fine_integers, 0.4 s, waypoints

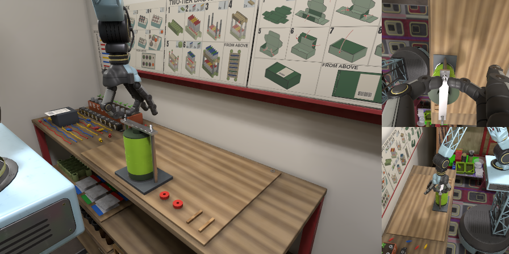R 516 285 1002, 0 0 -100, 100 -4 0, 8, tips 0 -18 158, 30 106 172, 0 14 160, -30 99 174. Base. Camera 81 -400 1275, 69 62 -38, 66 -75 -2
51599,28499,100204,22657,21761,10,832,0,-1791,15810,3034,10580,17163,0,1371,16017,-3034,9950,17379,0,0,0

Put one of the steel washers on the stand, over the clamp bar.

51601,28478,99298,22657,21758,20,0,0,-1484,15660,3034,11108,16742,0,940,15759,-3034,9958,17372,3,2,-3
